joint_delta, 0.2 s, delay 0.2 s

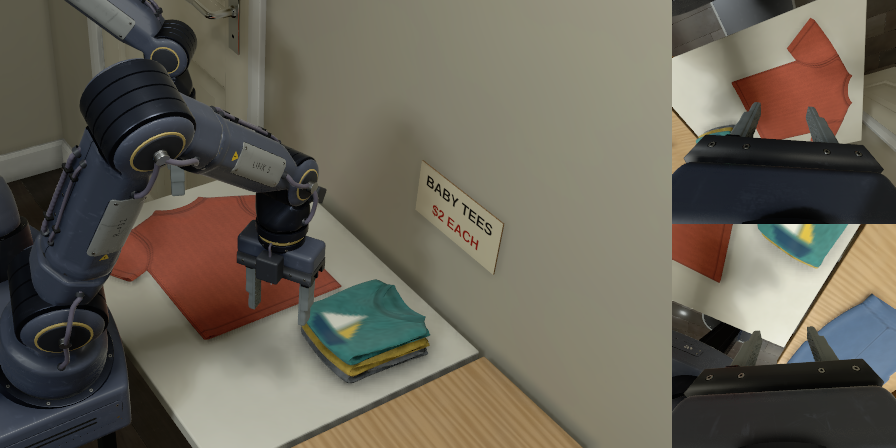R joints 16 11 16 122 -30 52 -12, 353 -252 198, 0 0 -100, 52 -85 0, 65. L joints -30 23 -4 114 -20 54 17, 368 82 218, 0 0 -100, 39 92 0, 66. Torso joints 538. Base. Camera -245 -1150 1152, 49 64 -60, 82 -57 6

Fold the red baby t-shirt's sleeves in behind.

R427579530540433445530490 L547493495604456398406489 B500500500
